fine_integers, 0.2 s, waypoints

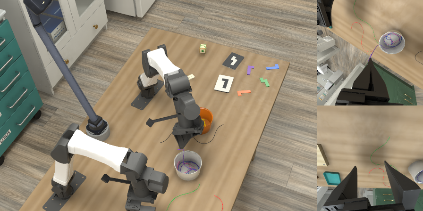R 376 -244 930, 5 1 -100, -38 93 -1, 75. L 429 -7 1016, 38 -27 -89, -26 89 -38, 0. Camera 928 -766 2318, -39 52 -76, 84 54 -7
37606,-24424,92956,-5928,30288,21,7500,42882,-667,101600,-4683,27214,-4825,0

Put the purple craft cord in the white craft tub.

37634,-24435,92934,-5899,30311,23,7500,43757,660,99736,-4943,27640,-4209,12
